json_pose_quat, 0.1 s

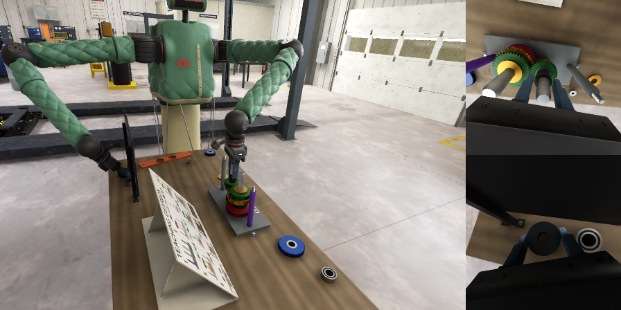R 488 -430 783, -23 57 -79, 93 37 0, 63. L 859 -39 908, 0 0 -100, -99 10 0, 38. Base. Camera 1626 -422 1395, -81 40 -43, 41 91 6
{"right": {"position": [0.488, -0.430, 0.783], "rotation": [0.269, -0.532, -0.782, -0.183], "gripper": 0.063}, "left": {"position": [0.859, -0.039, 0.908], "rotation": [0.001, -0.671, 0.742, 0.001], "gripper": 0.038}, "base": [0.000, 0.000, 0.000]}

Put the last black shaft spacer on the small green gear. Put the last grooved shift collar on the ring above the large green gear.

{"right": {"position": [0.499, -0.456, 0.812], "rotation": [0.255, -0.562, -0.763, -0.188], "gripper": 0.050}, "left": {"position": [0.859, -0.038, 0.948], "rotation": [0.001, -0.671, 0.742, 0.000]}}
